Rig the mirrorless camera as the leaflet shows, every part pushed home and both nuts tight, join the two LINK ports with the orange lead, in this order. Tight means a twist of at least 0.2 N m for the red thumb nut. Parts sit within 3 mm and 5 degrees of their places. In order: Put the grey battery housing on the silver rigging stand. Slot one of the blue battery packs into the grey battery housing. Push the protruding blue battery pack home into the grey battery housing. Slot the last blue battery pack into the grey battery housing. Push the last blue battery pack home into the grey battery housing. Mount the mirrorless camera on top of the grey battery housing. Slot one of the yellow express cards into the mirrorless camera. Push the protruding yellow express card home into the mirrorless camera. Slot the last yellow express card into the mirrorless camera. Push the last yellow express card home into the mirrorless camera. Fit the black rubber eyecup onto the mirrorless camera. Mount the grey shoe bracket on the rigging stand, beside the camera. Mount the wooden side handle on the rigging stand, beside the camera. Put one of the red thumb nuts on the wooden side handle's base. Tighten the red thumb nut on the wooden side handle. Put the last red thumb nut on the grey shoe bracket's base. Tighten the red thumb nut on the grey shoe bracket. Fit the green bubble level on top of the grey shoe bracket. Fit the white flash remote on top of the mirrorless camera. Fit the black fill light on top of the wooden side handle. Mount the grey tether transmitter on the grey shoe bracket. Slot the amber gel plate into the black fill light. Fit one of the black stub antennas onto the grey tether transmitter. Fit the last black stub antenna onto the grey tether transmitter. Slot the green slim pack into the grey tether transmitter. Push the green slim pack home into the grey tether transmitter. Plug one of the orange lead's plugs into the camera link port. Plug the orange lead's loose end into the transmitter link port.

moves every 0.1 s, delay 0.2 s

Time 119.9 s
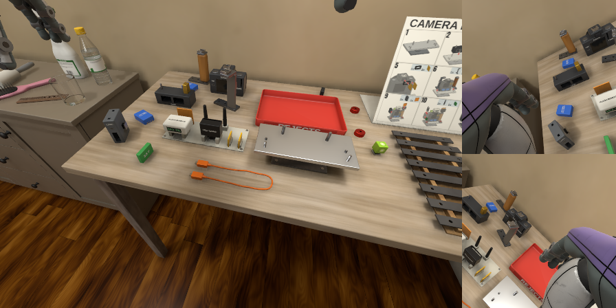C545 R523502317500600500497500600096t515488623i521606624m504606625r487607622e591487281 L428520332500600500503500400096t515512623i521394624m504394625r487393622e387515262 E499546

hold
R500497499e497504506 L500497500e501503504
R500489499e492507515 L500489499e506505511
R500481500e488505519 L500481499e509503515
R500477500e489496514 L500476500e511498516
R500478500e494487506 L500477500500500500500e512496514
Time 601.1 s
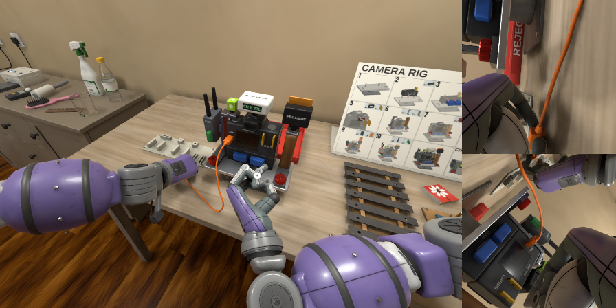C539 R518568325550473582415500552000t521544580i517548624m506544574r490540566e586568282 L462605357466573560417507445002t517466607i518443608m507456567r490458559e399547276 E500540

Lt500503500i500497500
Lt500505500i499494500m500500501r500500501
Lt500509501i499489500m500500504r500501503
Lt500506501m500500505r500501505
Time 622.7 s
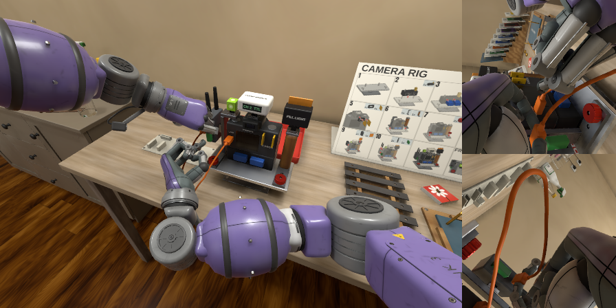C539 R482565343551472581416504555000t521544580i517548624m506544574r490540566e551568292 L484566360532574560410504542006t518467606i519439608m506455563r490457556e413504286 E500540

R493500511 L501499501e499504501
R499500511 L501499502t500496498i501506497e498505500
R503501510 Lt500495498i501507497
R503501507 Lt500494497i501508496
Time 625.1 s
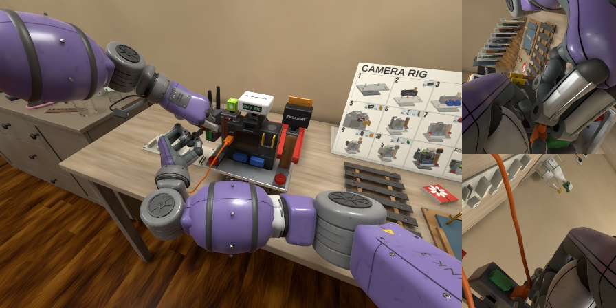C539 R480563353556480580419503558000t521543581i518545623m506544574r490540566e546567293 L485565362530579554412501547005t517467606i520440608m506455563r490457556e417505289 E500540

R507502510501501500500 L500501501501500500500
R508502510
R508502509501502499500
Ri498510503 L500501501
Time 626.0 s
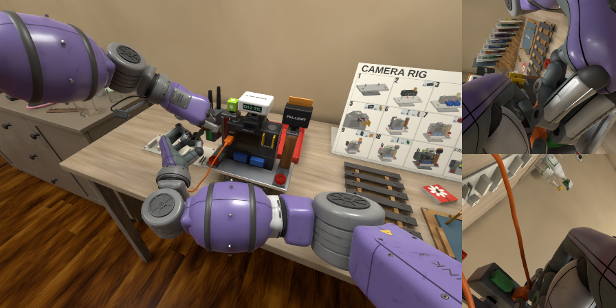C539 R480564354557478580419501558000t521543581i518543623m506544574r490540566e546567293 L485565362530578555412501547005t517467606i520440608m506455563r490457556e416506289 E500540

R506502502501500498500i497516504e506496502
R504501497501499497500i497517504 L500502501500500500500
R501500493502498496500i497516504 L500502500501499499500
R498501489502497496500 L500503500501498497500t501493497i500509495
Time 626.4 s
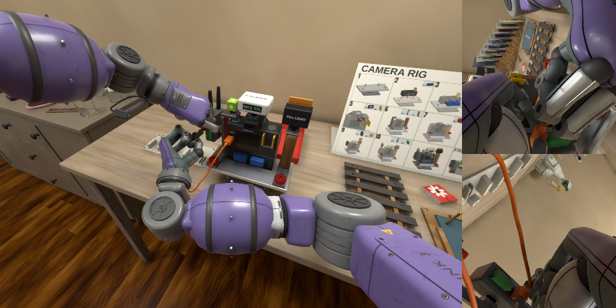C539 R481564353555476580418502557000t521544580i517548625m506544574r490540566e547567293 L485565362530578555412501547005t517467606i520440608m506455563r490457556e416506289 E500540

R496501483502497497500 L500503499501497497500t501492496i500510494
R498502474501498498500i499504501 L500503499502497496500t502491496i501511494
R501503471i501492498 L500502499502497497500t502490495i503512493
R501503479i502489498 L500502499501498498500
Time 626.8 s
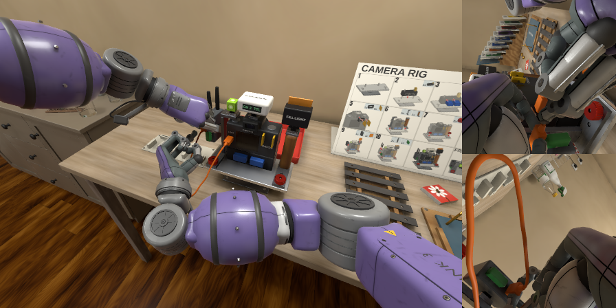C539 R480564345551472581416505555000t521544580i515561628m506544574r490540566e548568292 L485566362532575558410504544005t517467606i518440608m506455563r490457556e413507287 E500540

Ri502490498
Ri501496499 Lt500493497i499508495
Ri500496499 Lt500496499i498506497
hold
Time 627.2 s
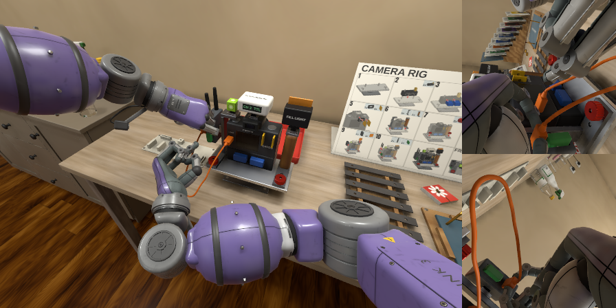C539 R480565340551472581416505555000t521544580i517550625m506544574r490540566e549570291 L485566361532574559410505542005t518467606i520440608m506455563r490457556e412508286 E500540

hold
hold
R514498490e513498502 Lt501497499i501504498
R528496480e527499500 Lt500499500i500501500
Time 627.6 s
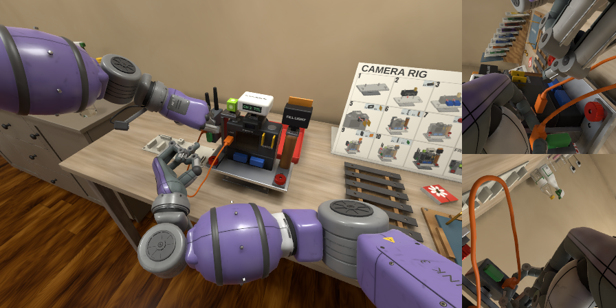C539 R480565340551472581416505555000t521544580i517548624m506544574r490540566e548570291 L485566361532574559410505543005t518468607i518440608m506455563r490457556e412508286 E500540

R541494479e539498498 Lt500501500i500499500
R544493484e541496496 Lt500502500i500499500
R537494489 Lt500502500i500498500
R527495493 Lt500503500i500498499
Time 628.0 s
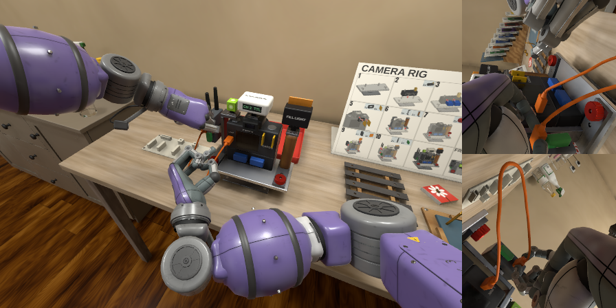C539 R495563333551472582416505554000t521544580i517548624m506544574r490540566e562569291 L485566361532574559410505542007t518469607i518438609m506455563r490457556e412508286 E500540

R514497496 Lt500506501i499493500m500501502r500501502
Lt500504500i499494500m500501506r500501505
Li499496500r500501505
Lm500500506r500501505
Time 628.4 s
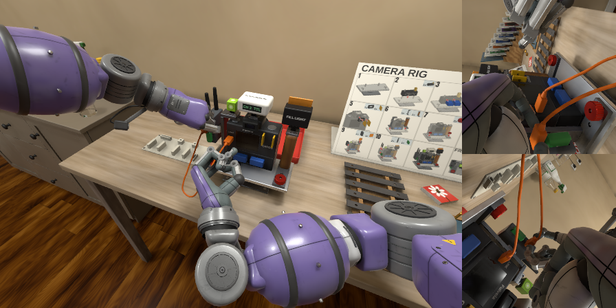C539 R502561331551472581416505554000t521544580i517548624m506544574r490540566e569568290 L485566361532574559410505542015t518474607i517433608m506456565r490458558e412508286 E500540

R502500500 L499499499m500500506r500501505
R512500497500502500500 L498495496r500502504
R525499493500504500500e519509488 L495490492r500501503
R540498490500507500500e529515478 L493484487
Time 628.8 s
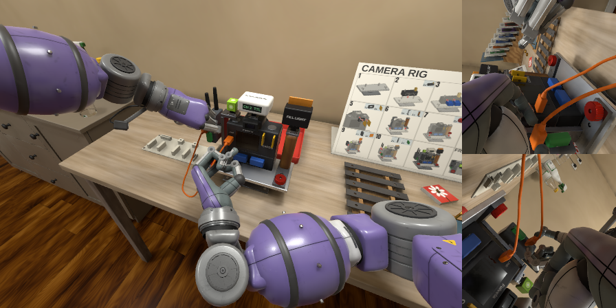C539 R504561330552472581417505555000t521544580i517548624m506544574r490540566e571568289 L484566361532574559410505542016t518474607i517432608m506456573r490459565e411507286 E500540

R551498487500510500500e536520468 L488479484500498500500e481491482
R555497486500511500500e537514467 L478479483500495500500e473496476
R556498486500511500500e538510466 L466481483500491500500e466501469
R555497486501511500500e537504468 L458482484500488500500e465505464
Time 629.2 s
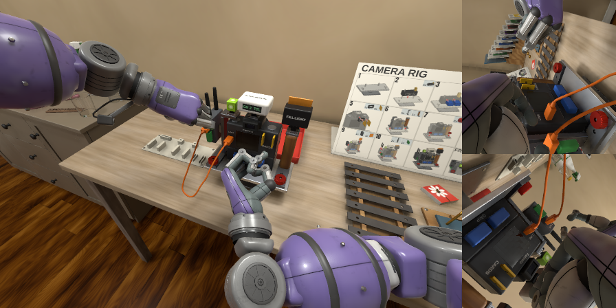C539 R523561326561473574424505565000t521544580i517548624m506544574r490540566e584575278 L479558355530574561408505539016t518474607i517432608m506456574r490460566e404504279 E500540

R551497483501512500500e531499472 L456483485500487500500e466508463
R536495476501515500500e509511478 L454483486499486500500e469511462
R514494469500517500500e480530484 L455484487499486500500e473514463
R484496468500516500500e447548489 L454485487499486500500e476518464
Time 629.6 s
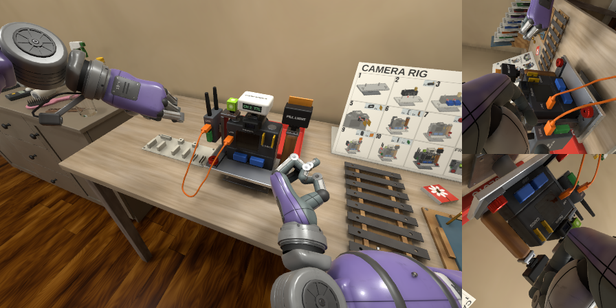C539 R544559318573472562436505577000t521544580i517548624m506544574r490540566e596576266 L460551348518574565403505522016t518474607i517432608m506456574r490460566e389507263 E500540

R462496471500513500500e425551489 L456485487500487500500e480520466
R459496477500510500500e427542487 L463488489500489500500e485517473
R471497485500507500500e449524486 L475492493500492500500e491512483
R486499493e473512491 L489495497
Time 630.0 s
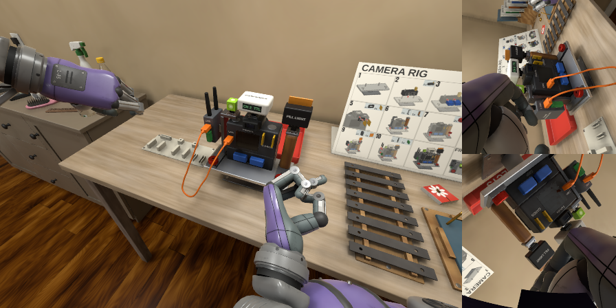C539 R535557305583472548451505587000t521544580i517548624m506544574r490540566e572594261 L442544343506574567400505504016t518474607i517432608m506456574r490460566e382514249 E500540

R495500497e491504497
Re499500500
L500500500
Ri500501500
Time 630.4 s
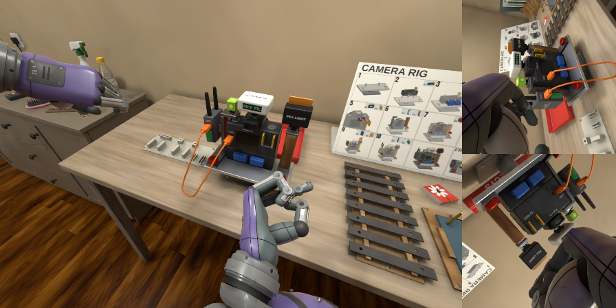C539 R531556303585472545454505589000t521544580i517548624m506544574r490540566e565597258 L439543342504574568400505500016t518474607i517432608m506456574r490460566e380516247 E500540

Rt499501508i499509503m500500505r500500501
Rt498492529i499528505m499502521r500498513
Rt495468542i500542503m498522542r499507537
Rt495449534i502544498m498555544r497544553
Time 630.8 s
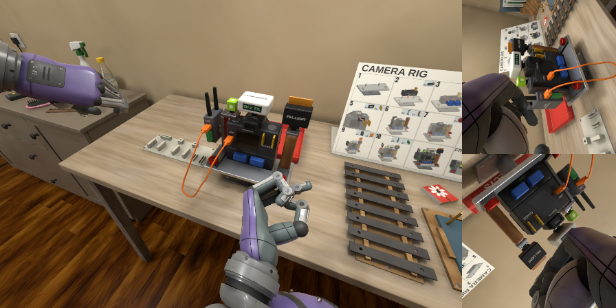C539 R531556303585472545454505589000t521544591i516558627m506543581r490539569e565597258 L439543342504574567400505500016t518474607i517432608m506456574r490460566e380516247 E500540

Rt496454516i502530496m499553529r498562542
Rt498471500i502518496m500537509r499553518
Ri503509497m500518500r499528501
Ri503504499r500513498
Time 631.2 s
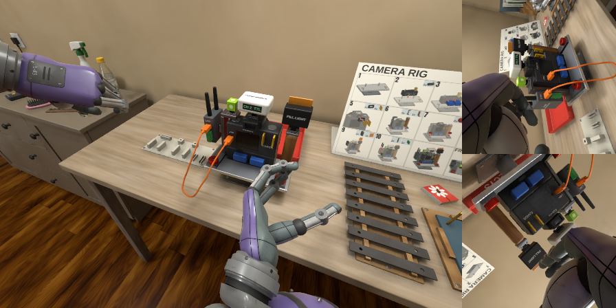C539 R531556303585472545454505589092t515493624i518602625m504597626r488594624e565597258 L439543342504574567400505500016t518474607i517432608m506456574r490460566e380516247 E500540

hold
Rr500504499
hold
hold
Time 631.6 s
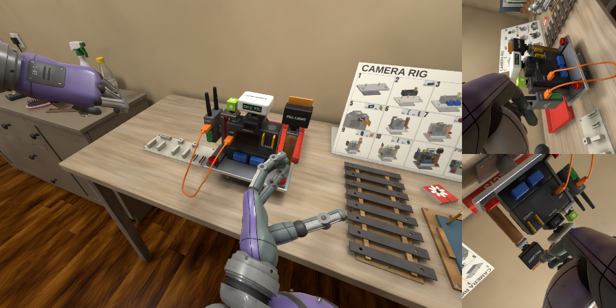C539 R531556303585472545454505589096t515488623i521605624m504606625r488606622e565597258 L439543342504574567400505500016t518474607i517432608m506456574r490460566e380516247 E500540

hold
hold
hold
hold
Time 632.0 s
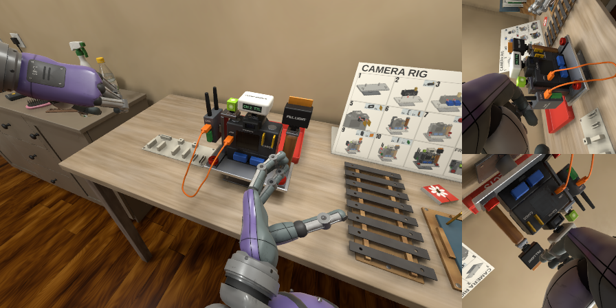C539 R531556303585472545454505589096t515488623i521605624m504606625r488607622e565597258 L439543342504574567400505500016t518474607i517432608m506456574r490460566e380516247 E500540

hold
hold
hold
hold
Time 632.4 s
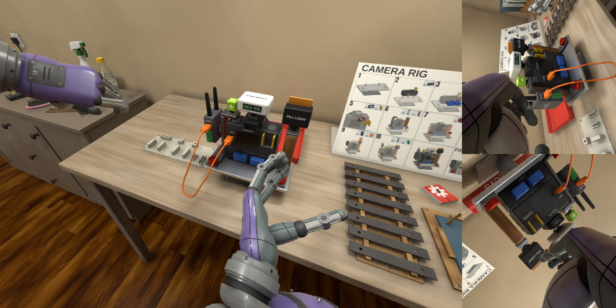C539 R531556303585472545454505589096t515488623i521605624m504606625r488607622e565597258 L439543342504574567400505500016t518474607i517432608m506456574r490460566e380516247 E500540

done
